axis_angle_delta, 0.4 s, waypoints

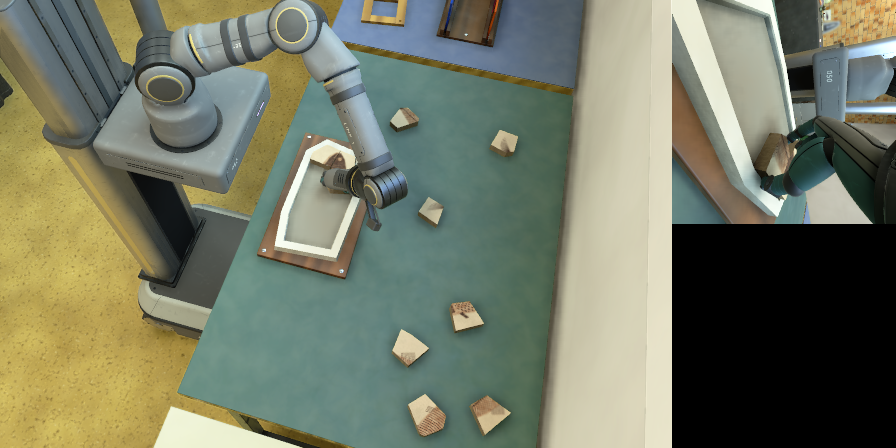R 394 11 38, 1 57 -82, -100 0 -1, 33, tips 12 12 105, 13 77 106, 5 38 52. Base. Camera 561 -627 1025, -13 47 -87, 96 27 0

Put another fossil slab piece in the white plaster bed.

position: 0.0 0.0 -0.1; gripper: 3.6; thumb: 0.0 -0.2 0.0; index: 0.0 0.1 0.0; middle: 0.0 0.0 0.1
base: 0.0 0.0 0.0
